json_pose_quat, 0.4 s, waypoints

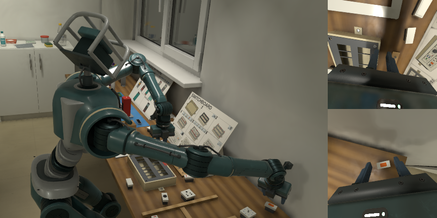R 667 -438 71, 47 24 -85, 46 -89 0, 62. L 384 36 70, -1 0 -100, 100 -7 -1, 22. Base. Camera -194 -1115 814, 41 83 -38, 91 -41 9
{"right": {"position": [0.667, -0.438, 0.071], "rotation": [0.063, -0.935, -0.227, -0.264], "gripper": 0.062}, "left": {"position": [0.384, 0.036, 0.070], "rotation": [0.001, -0.731, -0.682, 0.002], "gripper": 0.022}, "base": [0.000, 0.000, 0.000]}

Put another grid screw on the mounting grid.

{"right": {"position": [0.667, -0.438, 0.070]}, "left": {"position": [0.439, 0.002, 0.055], "rotation": [0.003, -0.652, -0.758, -0.001], "gripper": 0.023}}
